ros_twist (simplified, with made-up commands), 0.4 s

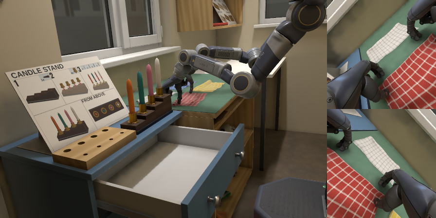R 640 -68 776, -6 -1 -100, 98 19 -6, 40, tips 15 19 124, 23 74 125, 6 74 125, -10 40 66, -21 39 59. L 626 128 776, -6 1 -100, -99 12 6, 40, tips 15 -20 125, 24 -74 125, 6 -74 125, -10 -40 66, -21 -39 59. Base. Camera 101 1282 1121, 43 -85 -29, -90 -43 -8

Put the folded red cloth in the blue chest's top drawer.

right_twist: {linear: {x: -0.008, y: -0.001, z: 0.000}, angular: {x: 0.00, y: -0.01, z: 0.00}}
right_gripper: {position: 0.027}
right_thumb: {thumb_x: 0.000, thumb_y: 0.019, thumb_z: 0.001}
right_index: {index_x: 0.000, index_y: -0.012, index_z: -0.001}
right_middle: {middle_x: 0.000, middle_y: -0.020, middle_z: -0.002}
right_ring: {ring_x: 0.000, ring_y: 0.000, ring_z: 0.000}
right_little: {little_x: 0.000, little_y: 0.000, little_z: 0.000}
left_twist: {linear: {x: -0.009, y: 0.002, z: -0.001}, angular: {x: 0.01, y: -0.03, z: 0.00}}
left_gripper: {position: 0.027}
left_thumb: {thumb_x: 0.000, thumb_y: -0.016, thumb_z: -0.003}
left_index: {index_x: -0.001, index_y: 0.015, index_z: -0.001}
left_middle: {middle_x: 0.000, middle_y: 0.021, middle_z: -0.001}
left_ring: {ring_x: 0.000, ring_y: 0.000, ring_z: 0.000}
left_little: {little_x: 0.000, little_y: 0.000, little_z: 0.000}
cmd_vel: {linear: {x: 0.000, y: 0.000}, angular: {z: 0.000}}
